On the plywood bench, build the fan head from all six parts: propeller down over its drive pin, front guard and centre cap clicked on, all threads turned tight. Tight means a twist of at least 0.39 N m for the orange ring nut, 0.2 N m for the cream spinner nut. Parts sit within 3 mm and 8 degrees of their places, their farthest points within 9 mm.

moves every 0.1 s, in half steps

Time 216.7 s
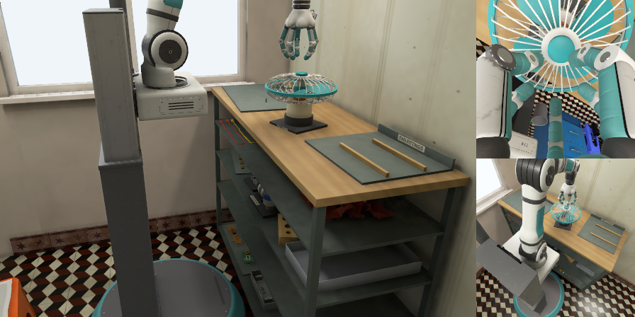C524 R555550592500600500497500400057t500464647i535489647m522530647r478530647l465488647e465452550

R445464470m503504500l495498500
R454484477t500496500
R468494484
R484498490
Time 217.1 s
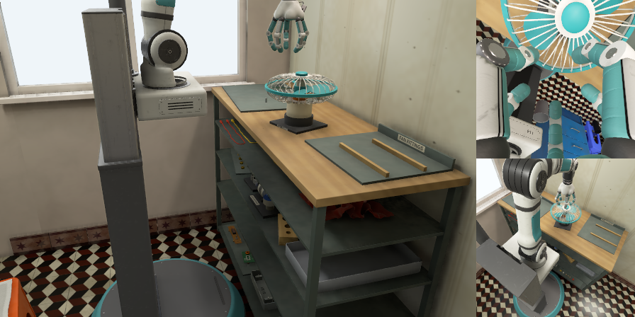C524 R543543586500600500497500400069t500457646i541487646m525535647r475534646l460487647e455450545

hold
hold
R499500498
hold
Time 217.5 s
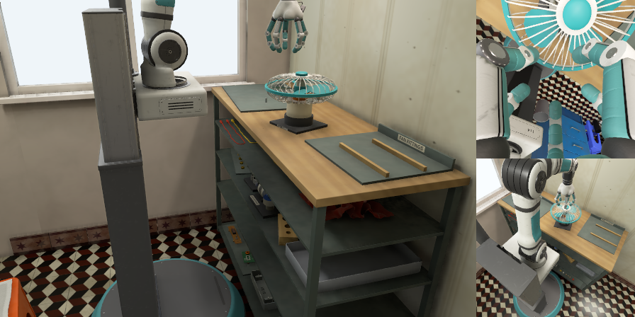C524 R543543586500600500497500400070t500457647i541487646m525535647r475534646l460487647e454450545

hold
hold
hold
hold
